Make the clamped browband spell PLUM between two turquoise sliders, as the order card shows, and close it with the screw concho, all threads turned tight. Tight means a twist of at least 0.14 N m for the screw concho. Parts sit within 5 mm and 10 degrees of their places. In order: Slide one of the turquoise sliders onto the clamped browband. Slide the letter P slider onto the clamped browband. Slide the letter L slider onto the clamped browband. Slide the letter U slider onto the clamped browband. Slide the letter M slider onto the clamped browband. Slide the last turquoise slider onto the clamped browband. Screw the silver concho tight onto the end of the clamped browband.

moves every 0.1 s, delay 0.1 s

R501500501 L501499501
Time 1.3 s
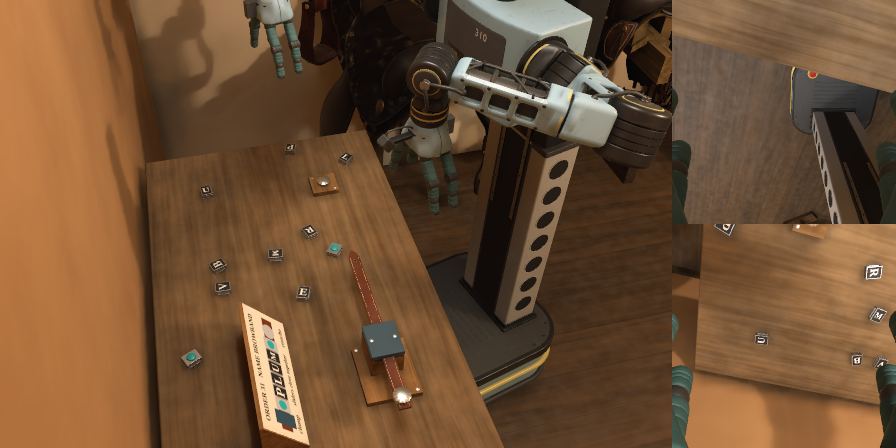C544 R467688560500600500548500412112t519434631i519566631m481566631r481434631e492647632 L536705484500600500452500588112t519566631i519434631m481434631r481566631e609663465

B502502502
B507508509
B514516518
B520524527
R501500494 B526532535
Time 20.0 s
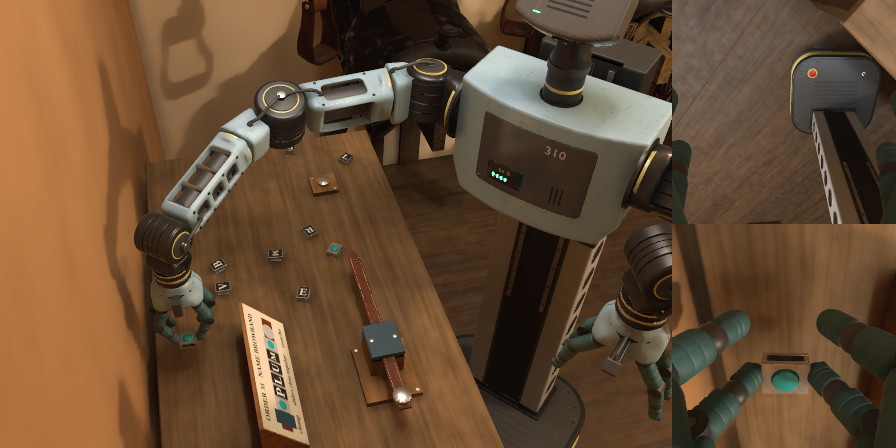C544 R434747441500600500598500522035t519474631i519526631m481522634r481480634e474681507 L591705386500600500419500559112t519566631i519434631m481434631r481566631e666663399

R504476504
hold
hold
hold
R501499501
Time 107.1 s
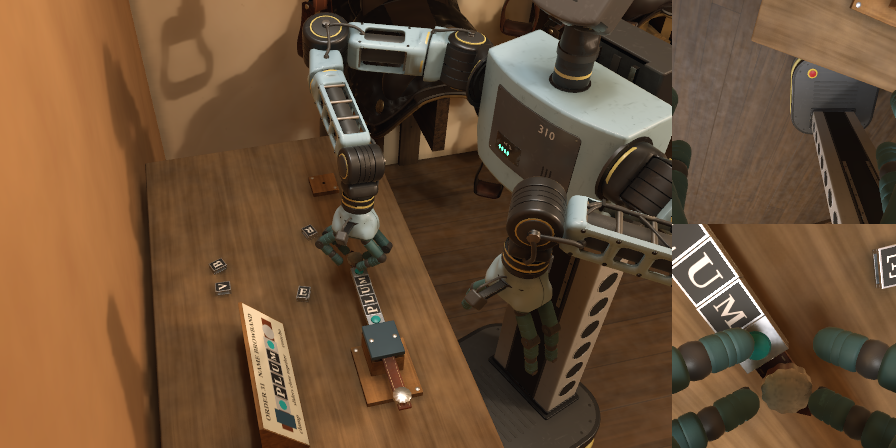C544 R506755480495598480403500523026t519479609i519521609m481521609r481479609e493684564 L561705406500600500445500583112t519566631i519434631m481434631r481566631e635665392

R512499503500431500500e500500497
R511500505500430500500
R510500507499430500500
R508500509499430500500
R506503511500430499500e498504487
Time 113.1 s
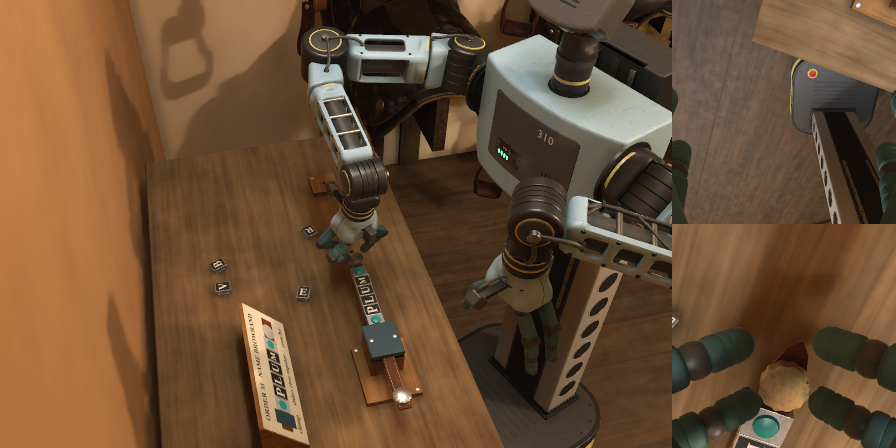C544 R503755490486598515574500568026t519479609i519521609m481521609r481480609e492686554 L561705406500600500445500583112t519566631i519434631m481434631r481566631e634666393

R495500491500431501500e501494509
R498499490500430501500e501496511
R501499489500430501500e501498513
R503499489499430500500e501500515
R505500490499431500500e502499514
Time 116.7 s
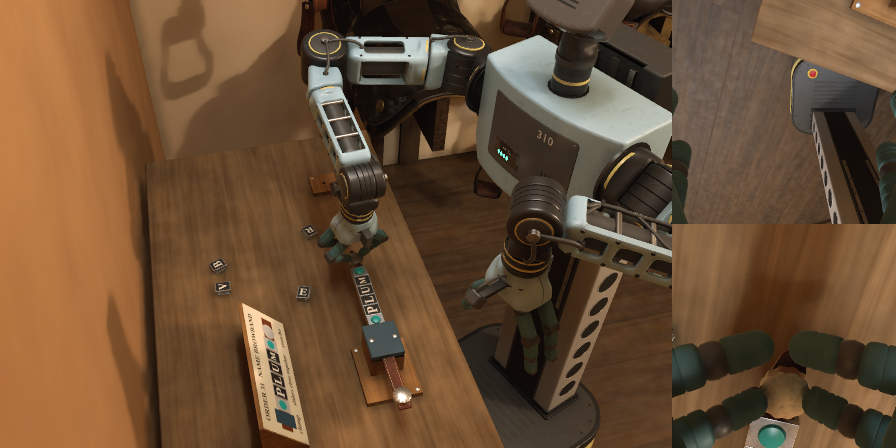C544 R504757491491598518590500544002t519490605i519508604m481517609r481483609e492687553 L561705406500600500445500583112t519566631i519434631m481434631r481566631e634667393

Rt500503498i500497499m500482486r500518486
Rt500499500i500502502m500486490r500514490
Rt500496502i500506504m500490494r500509494
R503501500500510500500t500493503i500510505m500495497r500504497
R506501501500527500500i500508505e500499498
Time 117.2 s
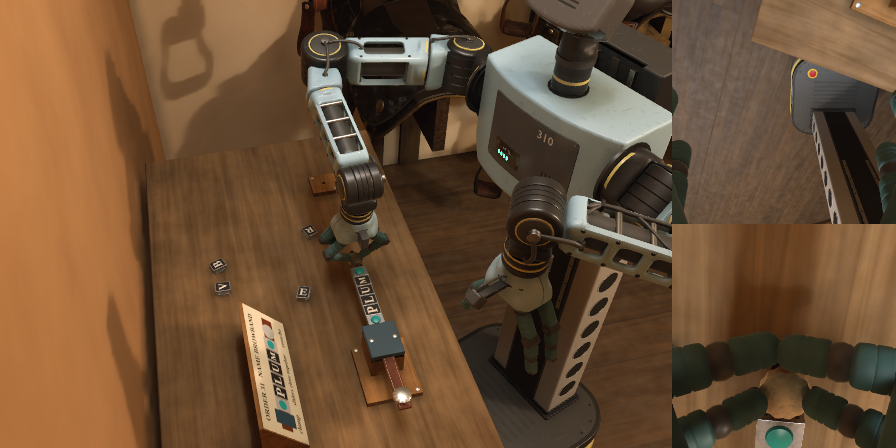C544 R505757491493598519594500535001t519490606i519507603m481517609r481483609e492688553 L561705406500600500445500583112t519566631i519434631m481434631r481566631e634667393

R508500501500540500500t500500499i500501500m500490494r500509494
R508500500500544500500t500507495i500491493m500484489r500516489
R508500500500540500500t500510492i500486488m500480484r500520484
R506500499500534500500t500508494i500488491m500480483
R505500499501527500500t500505496i500495498m500481484
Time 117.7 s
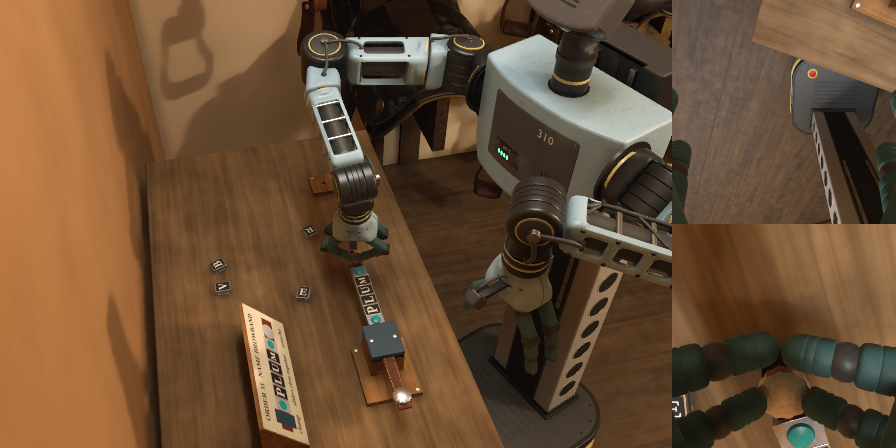C544 R508757491503598520599500487000t519491605i519505601m481517609r481483609e492688554 L561705406500600500445500583112t519566631i519434631m481434631r481566631e634667393

R504500499501522500500t500501498i500500502m500484488r500516488
R503500499500516500500t500498500i500504504m500488492r500512492
Rt500495502i500508505m500493496r500507496
R502500501t500493504i500511507m500497499r500503499
Rt500496502i500507503m500495497r500505497
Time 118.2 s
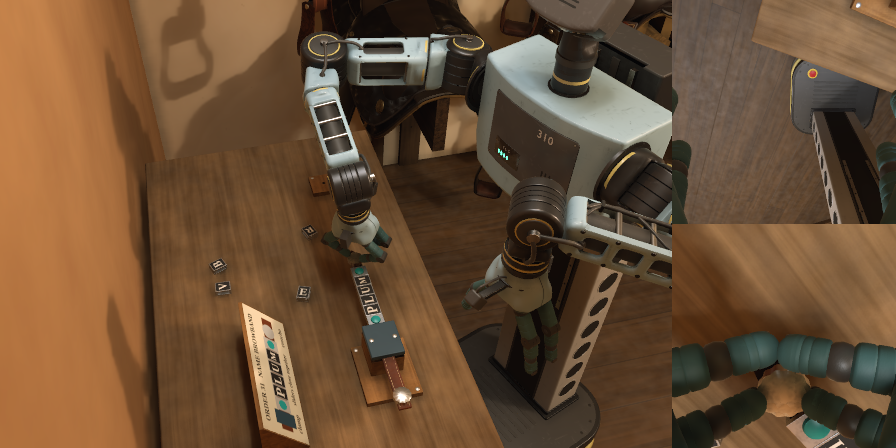C544 R509757490509598519591500459000t519490605i519506603m481517609r481483609e492689554 L561705406500600500445500583112t519566631i519434631m481434631r481566631e634667393

Rt500503498i500497498m500489493r500512493
Rt500509493i500488490m500482487r500518487
Rt500510492i500485488m500480483r500521483
Rt500507495i500490493
Rt500503496i500496498m500481484r500520484
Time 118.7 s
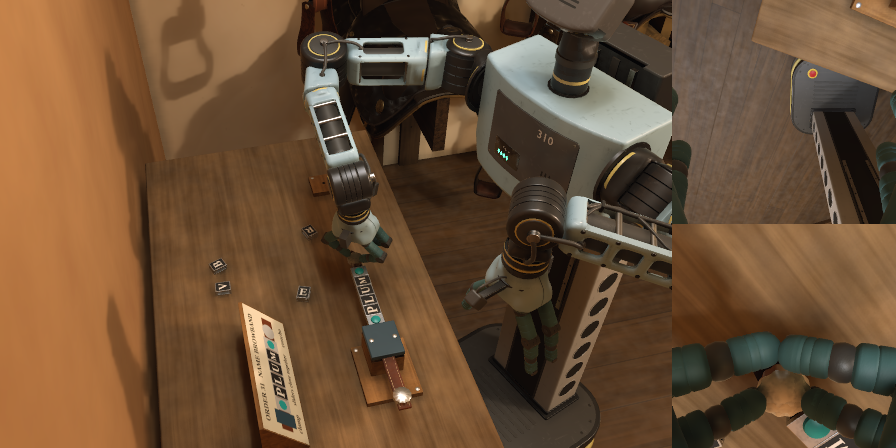C544 R509757490509598518591500457000t519492605i519504600m481517609r481483609e492689555 L561705406500600500445500583112t519566631i519434631m481434631r481566631e634667393

Rt500499499i500502502m500485489r500515489
Rt500491503i500512506m500496496r500505496
Rt500485505i500519508m500504500r500496500
Rt500487504i500518507m500506500r500495500
Rm500507501r500494501
Rt500498500i500505501m500504500r500497500
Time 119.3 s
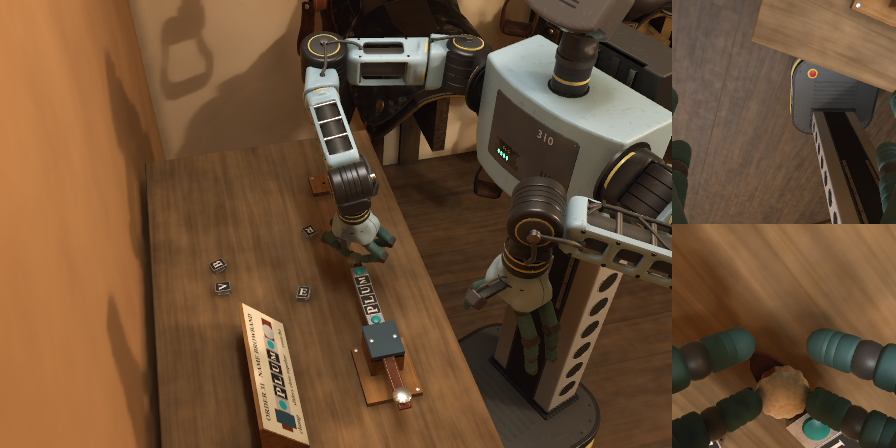C544 R509757491509598518590500457026t519478609i519520608m481520609r481480609e492689555 L561705406500600500445500583112t519566631i519434631m481434631r481566631e634667393

Rm500501500r500499500
hold
R500497501
R501494501
R501490501
R501487501
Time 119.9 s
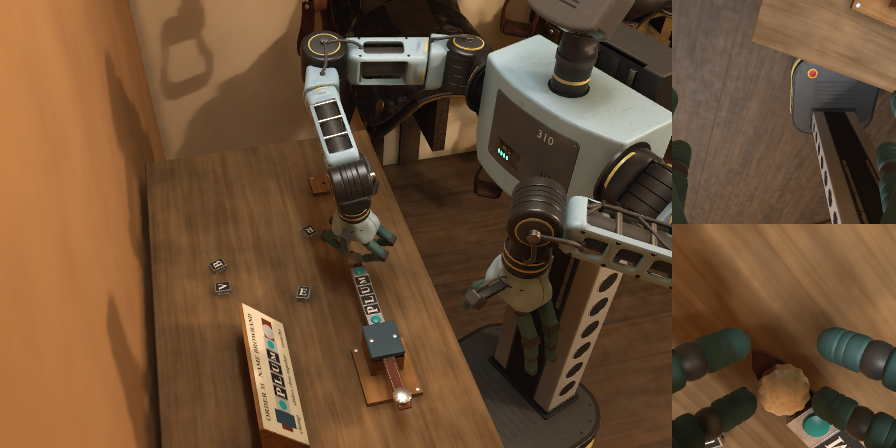C544 R509756491509598518590500457029t519477609i519523609m481523609r481478609e492688555 L561705406500600500445500583112t519566631i519434631m481434631r481566631e634667393

R501483501
R500482501
R500487501
hold
hold
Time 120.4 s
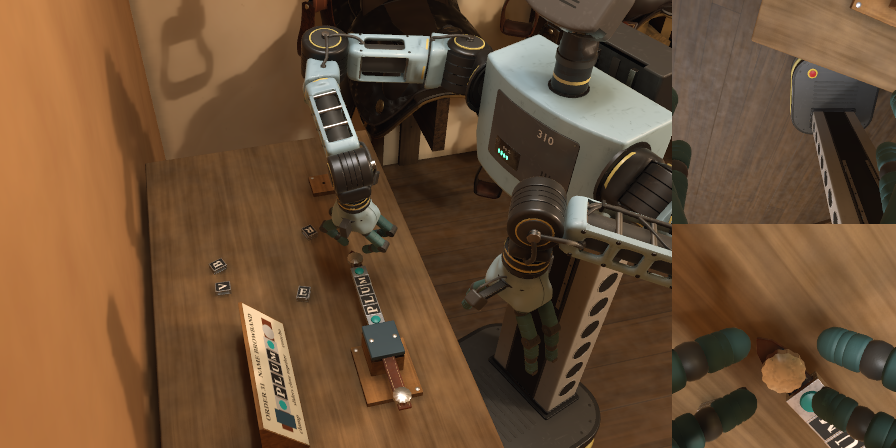C544 R509750491509598518590500457029t519477609i519523609m481523609r481478609e492686556 L561705406500600500445500583112t519566631i519434631m481434631r481566631e634667393

hold
R501499501
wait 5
R501491502t500490507i500510508m500511508r500489508
R502481502t500481518i500523522m500523522r500477522
R504468503t500468521i500533521m500534521r500466521
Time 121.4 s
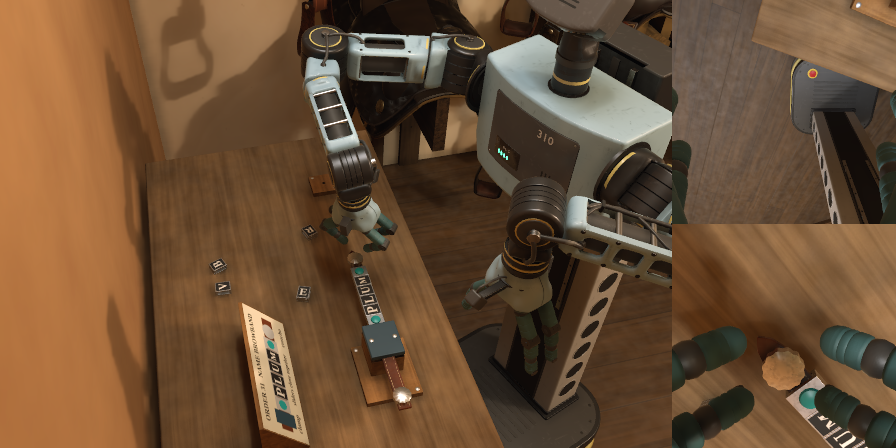C544 R509748491509598518590500457039t519472614i519527613m481527613r481473613e492686556 L561705406500600500445500583112t519566631i519434631m481434631r481566631e634667393

R508461505t500467514i500534513m500534513r500466513
R511456508t500478505
R515455510t500489500m500512500r500488500
R519456512i500505500e505479506
R521459513
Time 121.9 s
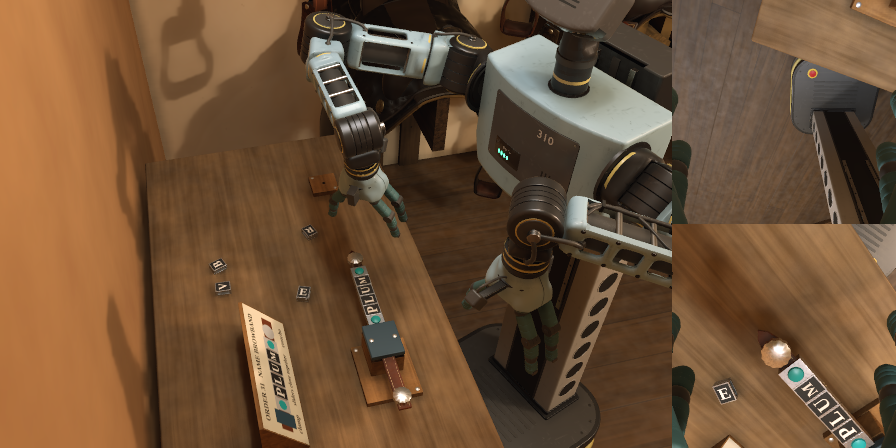C544 R514729494508598518590500457112t519434631i519565631m481566631r481435631e494677559 L561705406500600500445500583112t519566631i519434631m481434631r481566631e634667393

R519465512
R516472510
R510483507
hold
hold
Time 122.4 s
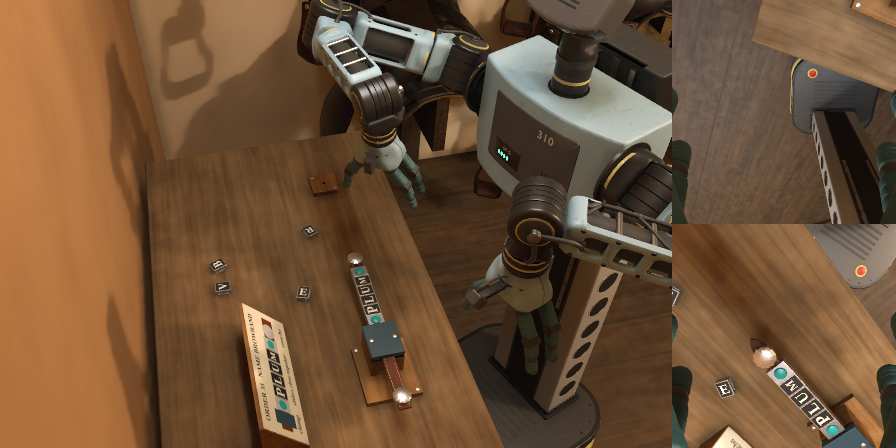C544 R520718498509598518590500457112t519434631i519567631m481566631r481434631e495672561 L561705406500600500445500583112t519566631i519434631m481434631r481566631e634667393

hold
hold
hold
hold
hold
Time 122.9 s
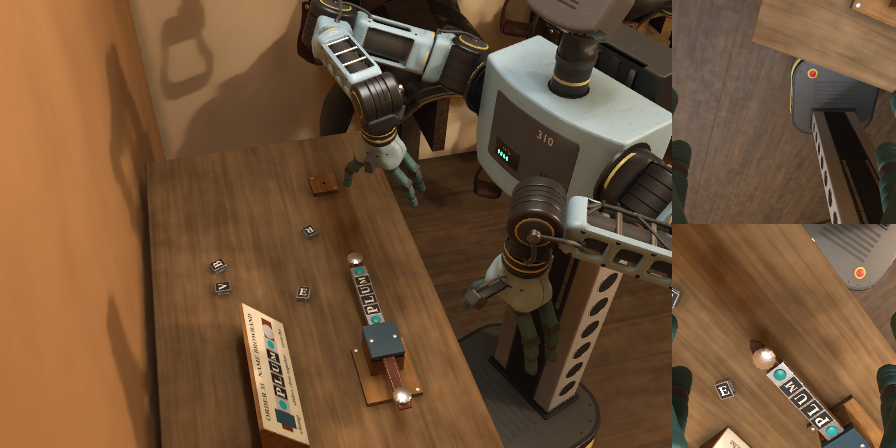C544 R520718498509598518590500457112t519434631i519567631m481566631r481434631e495672561 L561705406500600500445500583112t519566631i519434631m481434631r481566631e634667393

hold
hold
hold
hold
hold
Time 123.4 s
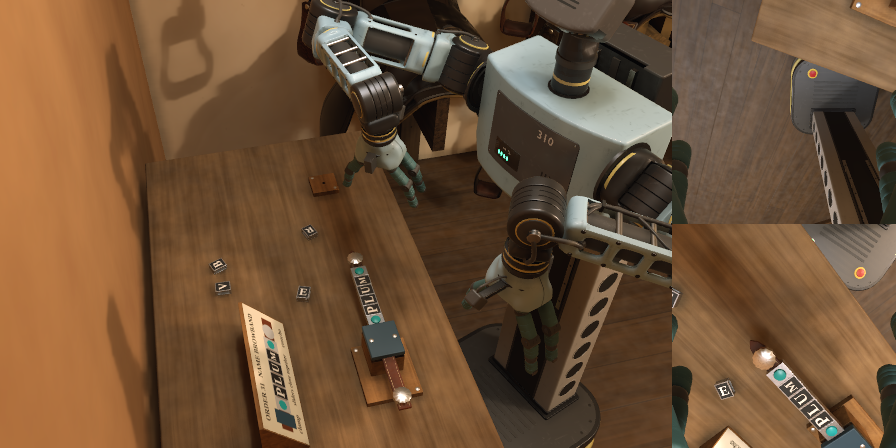C544 R520718498509598518590500457112t519434631i519567631m481566631r481434631e495672561 L561705406500600500445500583112t519566631i519434631m481434631r481566631e634667393

done
